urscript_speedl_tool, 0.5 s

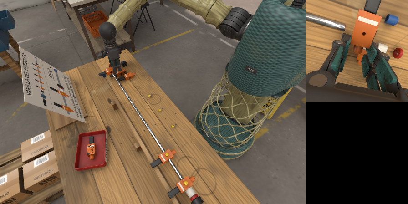R -259 647 772, -4 100 -3, -51 0 86, 33. Base. Camera 734, -4 79 61, 100 4 0

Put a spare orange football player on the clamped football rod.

speedl(in_tool([-0.004, -0.038, 0.000, 0.00, 0.00, 0.00]), a=5)
rq_move(254)
set_base([0.000, 0.000, 0.000])
